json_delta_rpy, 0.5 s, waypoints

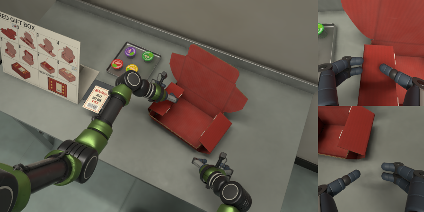R 488 -132 89, 57 9 -82, 5 -100 -8, 42, tips 0 -30 129, 12 29 131, -12 29 131. L 700 146 91, 60 -15 -79, -24 -97 0, 33, tips 0 26 129, 12 -23 131, -12 -24 131. Base. Camera 145 -101 1147, 40 21 -89, 42 -91 -2

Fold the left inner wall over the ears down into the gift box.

{"right": {"position": {"x": 4.5, "y": -41.7, "z": 9.8}, "rotation": {"roll": 23.2, "pitch": 12.9, "yaw": 13.2}, "grip": 0.38, "thumb": {"thumb_x": 0.0, "thumb_y": -2.3, "thumb_z": -0.2}, "index": {"index_x": 0.0, "index_y": 2.9, "index_z": -0.2}, "middle": {"middle_x": 0.0, "middle_y": 2.9, "middle_z": -0.2}}, "left": {"position": {"x": 0.7, "y": 0.4, "z": 4.6}, "grip": 0.38, "thumb": {"thumb_x": 0.0, "thumb_y": 6.8, "thumb_z": -0.1}, "index": {"index_x": 0.0, "index_y": -8.7, "index_z": 0.0}, "middle": {"middle_x": 0.0, "middle_y": -7.4, "middle_z": -0.1}}, "base": {"forward": 0.2, "left": -0.3, "turn_left": 0.0}}
